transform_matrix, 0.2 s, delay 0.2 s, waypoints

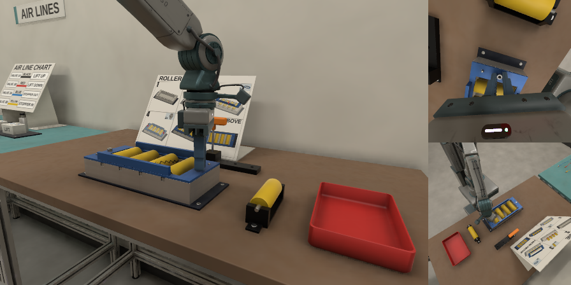R 455 -128 70, 0 0 -100, -95 -30 0, 12. Base. Camera -3 -352 239, 90 38 -24, 39 -92 2
matrix: 0.303 -0.953 0.000 0.455 -0.953 -0.303 -0.003 -0.128 0.003 0.000 -1.000 0.070; gripper: 0.012
base: 0.000 0.000 0.000

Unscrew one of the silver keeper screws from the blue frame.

matrix: 0.961 -0.276 -0.001 0.454 -0.276 -0.961 0.000 -0.128 -0.001 0.000 -1.000 0.069; gripper: 0.000
